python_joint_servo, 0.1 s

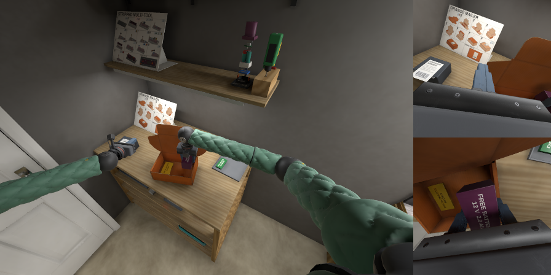R joints 50 23 -67 93 53 -92 79, 767 0 131, 4 3 -100, -32 -95 -4, 56. L joints 56 61 -83 109 -21 -31 96, 849 291 262, 91 -31 -26, -32 -95 0, 0. Torso joints 946. Base. Camera 150 -9 852, 74 -12 -66, -16 -99 0
right.servo_j([0.881, 0.409, -1.173, 1.616, 0.922, -1.613, 1.372])
right.gripper.move(0.056)
left.servo_j([0.975, 1.064, -1.442, 1.903, -0.364, -0.533, 1.670])
left.gripper.move(0.000)
torso.move(0.946)
base.move(0.000, 0.000, 0.000)

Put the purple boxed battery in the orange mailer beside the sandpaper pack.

right.servo_j([0.908, 0.317, -1.187, 1.529, 0.906, -1.609, 1.383])
right.gripper.move(0.051)
left.servo_j([0.977, 1.064, -1.444, 1.905, -0.361, -0.535, 1.668])
